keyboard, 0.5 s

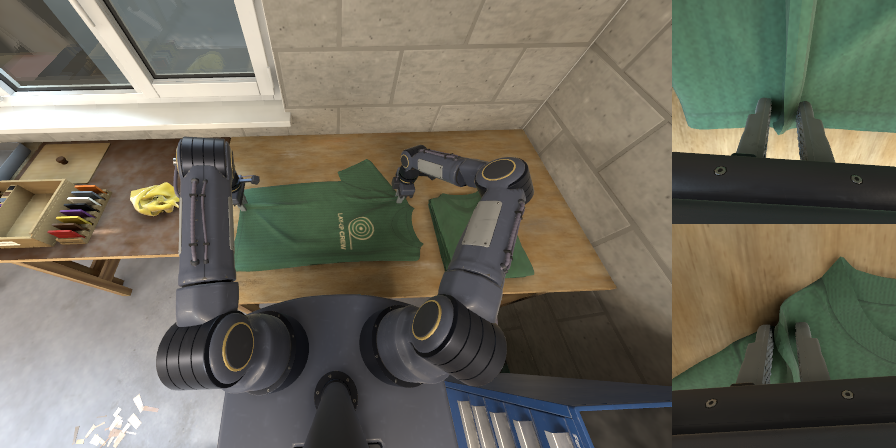R 254 809 569, 0 100 0, 3 0 -100, 19. L -364 809 532, 0 100 0, 4 0 -100, 22. Base. Head -2 61. Camera 1583, 0 88 48, 100 0 0

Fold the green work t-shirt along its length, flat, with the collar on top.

R> x5 L> x5
